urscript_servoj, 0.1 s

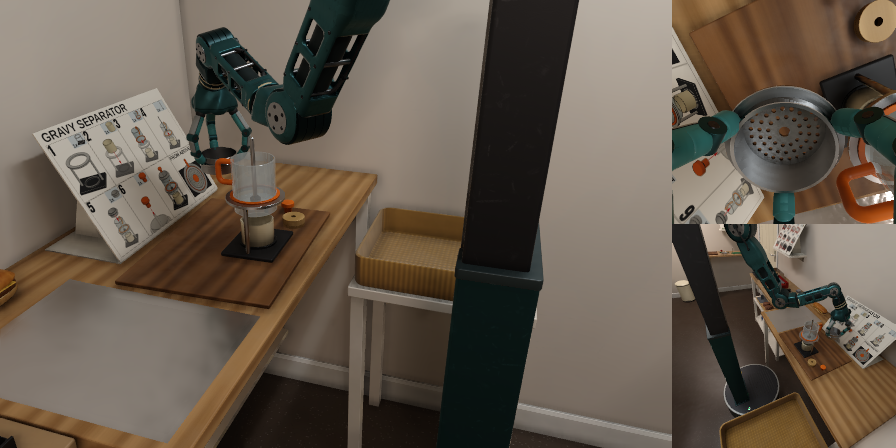R joints 33 24 90 -12 -75 -163, 485 -288 188, 1 0 -100, -63 78 -1, 78, tips 0 -45 152, 42 24 152, -42 24 152. Torso joints 844. Base. Camera -90 771 589, 25 -86 -44, -96 -28 1
servoj([0.5741, 0.4270, 1.5681, -0.2060, -1.3165, -2.8456])
rq_move(120)
set_thumb([0.000, -0.045, 0.152])
set_index([0.042, 0.024, 0.152])
set_middle([-0.042, 0.024, 0.152])
set_torso([0.844])
set_base([0.000, 0.000, 0.0000])

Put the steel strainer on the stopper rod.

servoj([0.5993, 0.4371, 1.7553, -0.1999, -1.5100, -2.8847])
rq_move(146)
set_thumb([0.000, -0.033, 0.150])
set_index([0.025, 0.014, 0.148])
set_middle([-0.025, 0.014, 0.149])
set_base([0.000, 0.000, 0.0005])
